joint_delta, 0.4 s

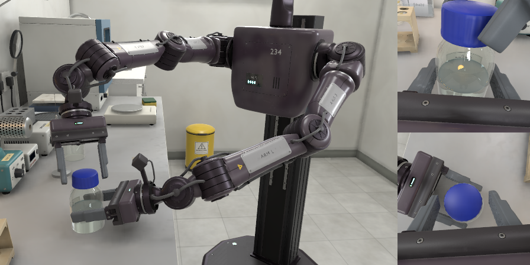R joints 95 -2 -125 15 -46 54 -109, 763 -69 122, 24 48 -84, 90 -45 0, 70. L joints 55 4 -45 36 -28 14 -152, 767 -73 47, 59 -78 -20, -80 -60 0, 68. Torso joints 635. Camera 1158 529 436, -76 -58 -30, -62 79 3

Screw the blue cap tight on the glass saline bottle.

R498499479499524522511500 L500500500499500500500490
